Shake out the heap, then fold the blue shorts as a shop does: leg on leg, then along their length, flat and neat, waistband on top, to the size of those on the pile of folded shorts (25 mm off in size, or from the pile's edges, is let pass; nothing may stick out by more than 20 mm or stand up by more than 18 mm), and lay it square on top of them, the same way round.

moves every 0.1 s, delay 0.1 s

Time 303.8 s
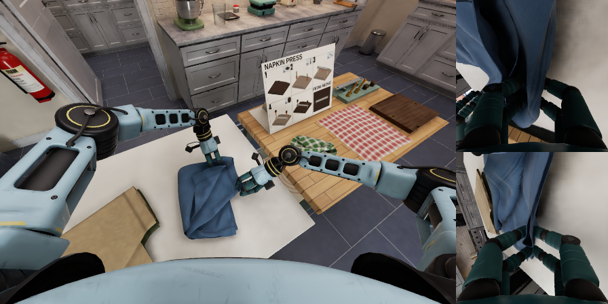C554 R512640306431568475564573523000t518490629i519505627m481505628r481495628e608575277 L486644336528589465479541589000t518508628i519492629m481490630r481506628e428558303 E500554

hold
hold
hold
hold
R500502500
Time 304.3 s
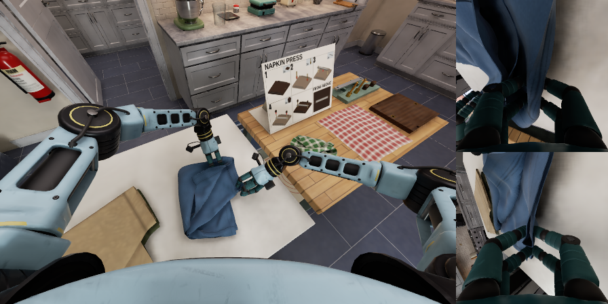C554 R512640306431568475564573523000t518490629i519505627m481505628r481495628e608575277 L487644336527589464479542588000t518508628i519492629m481490630r481506628e429558303 E500554

R501506501
R501508501501500499500e496500504
R501509501501500498500
R501506501
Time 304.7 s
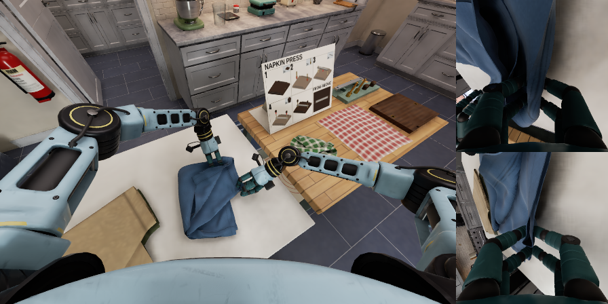C554 R513643307432569475565573524000t518490629i519505627m481505628r481495628e607576278 L487644336527589465479542588000t518508628i519492629m481490630r481506628e429559303 E500554

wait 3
Rm500473480
Rt500515492i500482489m500481488r500519488
Rt500501499i500500499m500500499r500500499
Rt500490501i500514504m500514503r500486503
Rt500488502i500516504m500515503r500485503
